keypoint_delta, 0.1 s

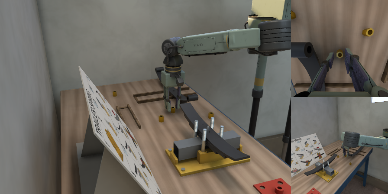R 97 484 1057, -1 100 0, -96 -1 -28, 31. Base. Camera 515, -1 39 92, 100 3 0

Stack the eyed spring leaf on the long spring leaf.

R499489501500501499500501500 B500500500
